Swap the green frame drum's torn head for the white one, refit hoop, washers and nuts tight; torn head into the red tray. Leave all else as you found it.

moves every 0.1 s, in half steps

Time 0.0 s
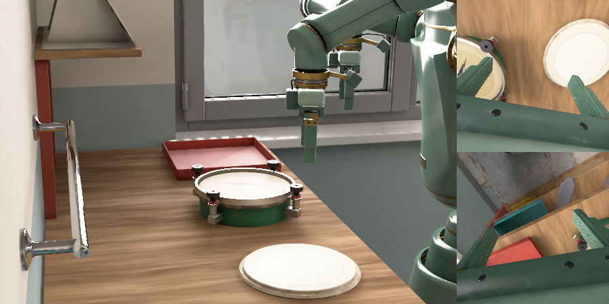C516 R572594694500600500496500400110e560541766 L540599600501600500495500400110e594512564

L502498500
R502492500e506480501 L502492500e502484509
R504476501e516446501 L502476500e504458519
R504460501500500502500e524424501 L504458501500500502500e505442524
R504454501e526422501 L504454501e506440522
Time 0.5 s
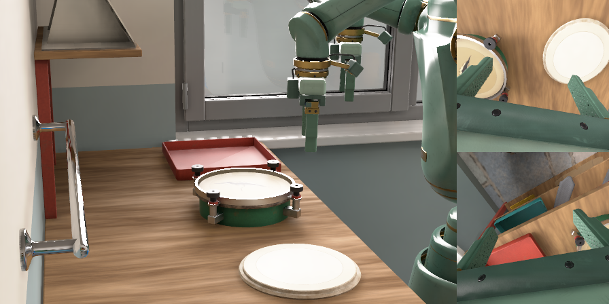C516 R572589694499600500496500400110e563531767 L540594600500600500496500400110e595504567

R502458500e524432501 L502460500e503450517
R498472500e518446500 L498474500e497462514
R498490500500500498500e510470500 L498490500500500498500e494480509
Re504488501
Re500500500 L500500500e500502500
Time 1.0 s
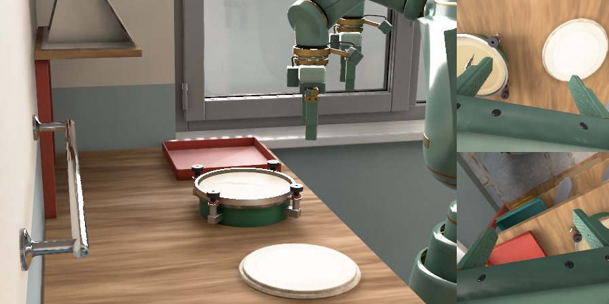C516 R572583694500600500496500400110e567519766 L540588600501600500496500400110e594495570

R500498500
hold
hold
L501496496
L502494488500502502500
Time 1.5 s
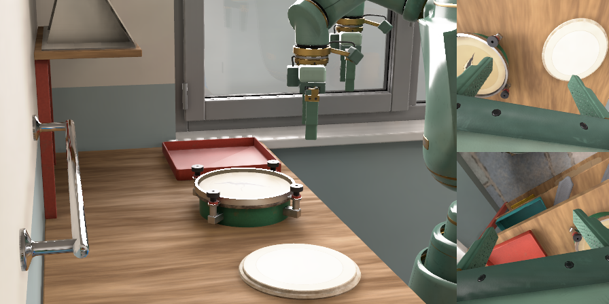C516 R572583694500600500496500400110e567519766 L540587599500600500495500400110e595496570

L503490476500504502500
L506486464499506504500e526500483
L510482453499508504500e535498479
L516482446497510503500e543504472
L519482439497512503500e550510468
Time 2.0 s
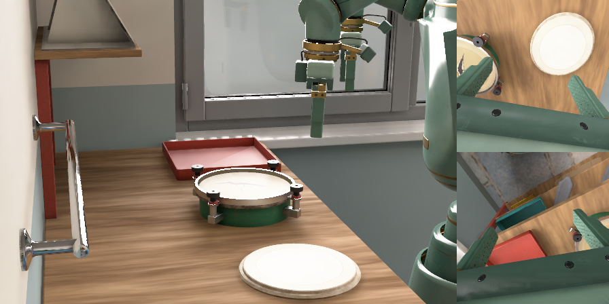C516 R572583694500600500496500400110e567519766 L542584587497600499488499401110e603496564

L524484436499514504500e555516465
L528488434501518504500e559522461
L534496438503522503500
L536504444503528503500
L534514456505532503500
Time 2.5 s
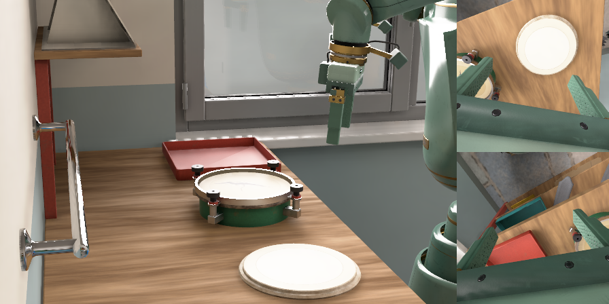C516 R572583694500600500496500400110e567520766 L551582570493600504467502406110e620505553

L533526468508538502500e547562463
L528534483510544502500e536576465
L520542500512550502500e525584469
L512550521513558505500e507590475
L500552541513564507500e490592481
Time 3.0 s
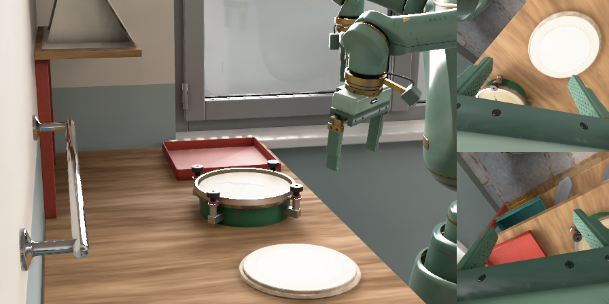C516 R572583694500600500496500400110e567520766 L556594571494598519426509433110e629526544

L490550559514570509500e472596488
L480544574514576511500
L472534584509582514500
L471526590507584516500e427564515
L466514591505584517500e424542521
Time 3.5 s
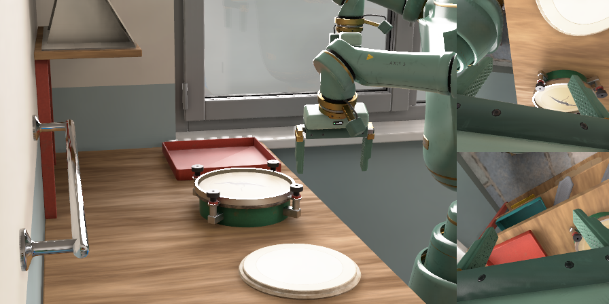C516 R572583694500600500496500400110e567519766 L550604590502595531400504496110e615549544

L465504589500586520500e417524527
L468498585496584520500e415514533
L470488575492580519500e421504536
L472484566488574518500e427492538
L476482556486568517500e435480535
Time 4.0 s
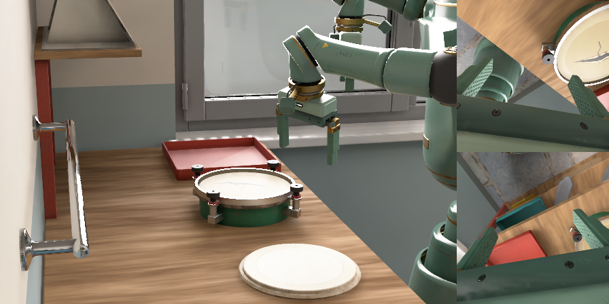C516 R572583694500600500496500400110e567519766 L540602613507598520432490573110e592552553

L478480546486562516500e443474535
L480480537485556513500e452472533
L484480529485548511500e459472530
L485482521486538509500e468476526
L489484514488530508500e477478520
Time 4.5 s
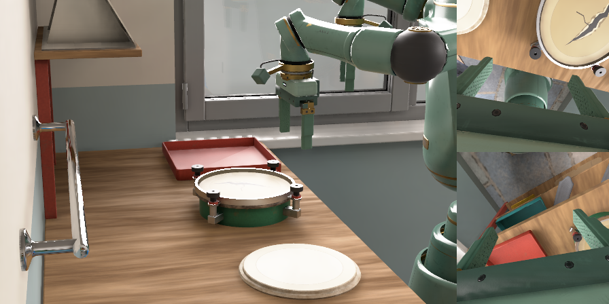C516 R572583694500600500496500400110e567519766 L535597621502600504474497597110e579545562

L492488510491522506500e485482513
L496492507495512503500
L499496504498504502500
hold
hold
hold
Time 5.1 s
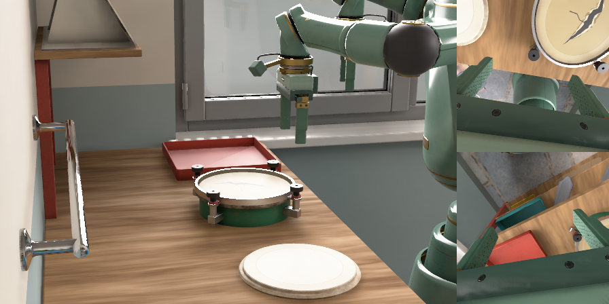C516 R572583694500600500496500400110e567519766 L534596623500600500482500598110e577542565

hold
B501500502
B504501506
B508503511
B512504515
B515505520
